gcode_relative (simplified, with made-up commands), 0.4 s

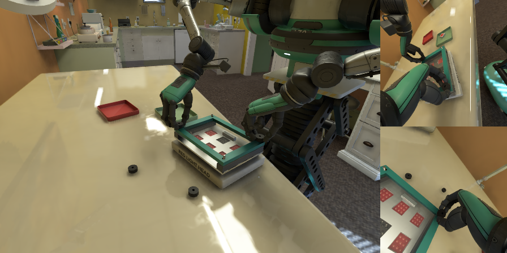R 489 -97 93, 0 -1 -100, 99 15 0, 16, tips 16 30 124, 23 62 125, 6 60 124, -10 42 56, -22 42 51. L 352 89 96, -1 -1 -100, -26 97 -1, 16, tips 16 -31 124, 23 -63 125, 5 -60 124, -10 -43 56, -22 -42 51. Base. Camera 780 372 380, -51 -72 -47, -82 58 1

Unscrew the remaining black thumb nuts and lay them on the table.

T1 G91 G1 X-0.6 Y0.0 Z2.7 A0.3 B0.1 C-3.3 S19.5
T1 M100 (thumb) -0.4 -24.1 8.2
T1 M100 (index) 1.5 11.8 3.7
T1 M100 (middle) -0.1 10.3 4.0
T2 G91 G1 X-0.6 Y0.6 Z2.5 A0.0 B0.0 C0.0 S19.0
T2 M100 (thumb) 0.4 22.4 7.1
T2 M100 (index) 1.5 -15.4 4.3
T2 M100 (middle) -0.1 -8.2 3.1
